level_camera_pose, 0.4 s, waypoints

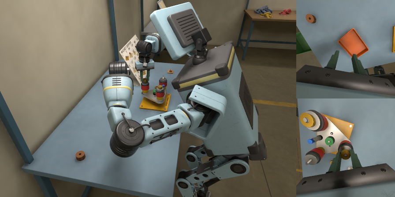R -27 608 1129, 0 100 0, -96 0 -28, 28. L -128 569 749, -1 100 0, 68 1 73, 40. Base. Camera 774, -1 56 83, 100 1 0
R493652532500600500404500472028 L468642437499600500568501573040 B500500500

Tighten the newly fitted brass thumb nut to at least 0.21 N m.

R493652532500600500417500556017
